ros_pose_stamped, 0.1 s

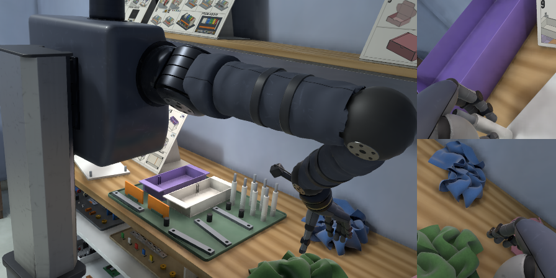R 359 -403 152, 0 0 -100, 98 -19 0, 96, tips 15 -12 123, 21 106 124, 4 106 125, -13 107 122, -28 104 102. L 411 745 74, 2 6 -100, -55 -83 -6, 10, tips 15 -35 124, 24 -60 125, 6 -59 125, -10 -43 56, -22 -42 51. Base. Camera -450 -694 653, 74 60 -31, 65 -76 8
right_pose: {position: {x: 0.3592, y: -0.4028, z: 0.1519}, orientation: {x: 0.773, y: 0.634, z: 0.001, w: 0.000}}
right_gripper: {position: 0.0960}
right_thumb: {thumb_x: 0.0150, thumb_y: -0.0120, thumb_z: 0.1231}
right_index: {index_x: 0.0211, index_y: 0.1056, index_z: 0.1242}
right_middle: {middle_x: 0.0040, middle_y: 0.1062, middle_z: 0.1253}
right_ring: {ring_x: -0.0125, ring_y: 0.1067, ring_z: 0.1216}
right_little: {little_x: -0.0281, little_y: 0.1044, little_z: 0.1022}
left_pose: {position: {x: 0.4112, y: 0.7452, z: 0.0744}, orientation: {x: -0.958, y: 0.286, z: -0.003, w: 0.032}}
left_gripper: {position: 0.0096}
left_thumb: {thumb_x: 0.0149, thumb_y: -0.0351, thumb_z: 0.1238}
left_index: {index_x: 0.0236, index_y: -0.0602, index_z: 0.1247}
left_middle: {middle_x: 0.0061, middle_y: -0.0592, middle_z: 0.1246}
left_ring: {ring_x: -0.0100, ring_y: -0.0431, ring_z: 0.0559}
left_little: {little_x: -0.0219, little_y: -0.0419, little_z: 0.0511}
base: {forward: 0.0000, left: 0.0000, turn_left: 0.000}

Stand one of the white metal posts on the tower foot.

right_pose: {position: {x: 0.3593, y: -0.4031, z: 0.1518}, orientation: {x: 0.773, y: 0.634, z: 0.001, w: 0.000}}
left_pose: {position: {x: 0.4113, y: 0.7453, z: 0.0683}, orientation: {x: -0.958, y: 0.286, z: -0.004, w: 0.033}}
left_gripper: {position: 0.0000}
left_thumb: {thumb_x: 0.0159, thumb_y: -0.0468, thumb_z: 0.1203}
left_index: {index_x: 0.0222, index_y: -0.0539, index_z: 0.1226}
left_middle: {middle_x: 0.0060, middle_y: -0.0531, middle_z: 0.1217}
left_ring: {ring_x: -0.0102, ring_y: -0.0434, ring_z: 0.0557}
left_little: {little_x: -0.0215, little_y: -0.0419, little_z: 0.0511}
